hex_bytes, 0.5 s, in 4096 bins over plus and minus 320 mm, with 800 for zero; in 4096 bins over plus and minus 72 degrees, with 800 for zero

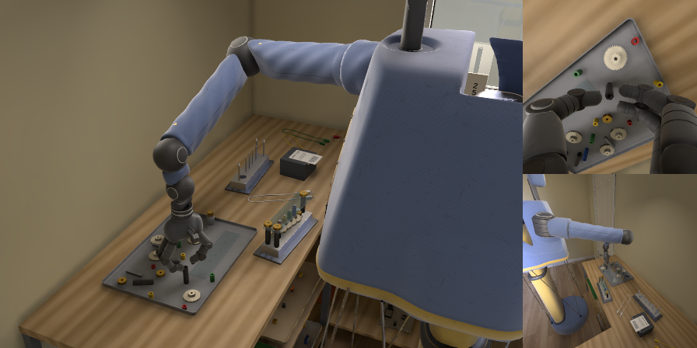R -212 1046 1275, 0 100 0, -88 0 -47, 24, tips 0 -24 159, 15 23 160, -15 23 160. Base. Camera 1127, 0 50 87, 100 -1 0

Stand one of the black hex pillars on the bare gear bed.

7EF7FB856800802847D80800800800800800800800800800800800800
